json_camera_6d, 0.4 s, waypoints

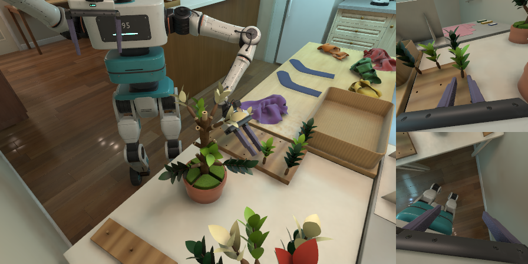R -358 -300 774, -16 70 69, -88 22 -42, 128. L 240 76 869, 55 82 -16, -77 42 -48, 32. Base. Camera 694, -2 -76 -65
{"right": {"position": [-0.358, -0.300, 0.774], "rotation": [0.443, 0.678, -0.587, -0.883, 0.215, -0.418], "gripper": 0.128}, "left": {"position": [0.240, 0.076, 0.869], "rotation": [0.326, -0.385, -0.863, -0.770, 0.422, -0.479], "gripper": 0.032}, "base": [0.000, 0.000, 0.000]}

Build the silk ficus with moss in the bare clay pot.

{"right": {"position": [-0.358, -0.300, 0.774], "rotation": [0.443, 0.678, -0.587, -0.883, 0.215, -0.418], "gripper": 0.128}, "left": {"position": [0.265, 0.111, 0.859], "rotation": [0.317, -0.379, -0.869, -0.775, 0.424, -0.468], "gripper": 0.032}, "base": [0.000, 0.000, 0.000]}
